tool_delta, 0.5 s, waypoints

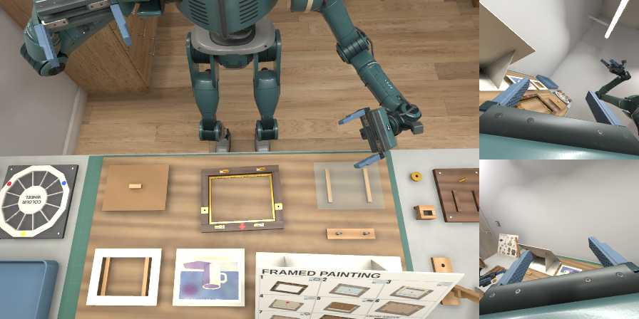R -268 370 343, 42 7 -91, -90 -11 -42, 110. L 254 693 298, -85 -24 -48, -35 -43 83, 110. Base. Camera 923, -5 94 35, 100 5 0

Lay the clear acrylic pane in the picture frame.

R500500500 L454478458533510440500 B500500500
